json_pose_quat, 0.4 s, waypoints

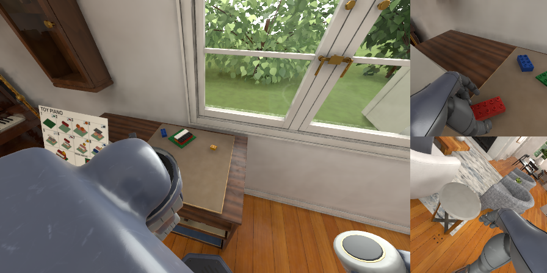R 366 -417 1054, 2 -1 -100, -65 -76 -1, 96, tips 15 -12 123, 21 106 124, 4 106 125, -13 107 122, -28 104 102. L 153 653 834, 49 0 -87, 0 -100 0, 35, tips 15 -13 124, 15 -81 125, 6 -44 74, -10 -40 66, -22 -39 60. Base. Head 48 43. Camera 87 63 1409, 49 55 -68, 75 -67 0
{"right": {"position": [0.366, -0.417, 1.054], "rotation": [0.000, -0.937, 0.348, -0.012], "gripper": 0.096, "thumb": [0.015, -0.012, 0.123], "index": [0.021, 0.106, 0.124], "middle": [0.004, 0.106, 0.125], "ring": [-0.013, 0.107, 0.122], "little": [-0.028, 0.104, 0.102]}, "left": {"position": [0.153, 0.653, 0.834], "rotation": [0.000, -0.968, -0.001, -0.251], "gripper": 0.035, "thumb": [0.015, -0.013, 0.124], "index": [0.015, -0.081, 0.125], "middle": [0.006, -0.044, 0.074], "ring": [-0.010, -0.040, 0.066], "little": [-0.022, -0.039, 0.060]}, "base": [0.000, 0.000, 0.000], "head": [0.842, 0.750]}

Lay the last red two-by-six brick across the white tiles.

{"right": {"rotation": [0.001, -0.938, 0.347, -0.013]}, "left": {"position": [0.153, 0.653, 0.826], "rotation": [0.000, -0.968, -0.002, -0.250], "gripper": 0.018, "thumb": [0.015, -0.026, 0.124], "index": [0.015, -0.069, 0.125], "middle": [0.006, -0.043, 0.074], "ring": [-0.010, -0.040, 0.067], "little": [-0.021, -0.039, 0.059]}, "base": [0.000, 0.000, -0.001], "head": [0.840, 0.750]}
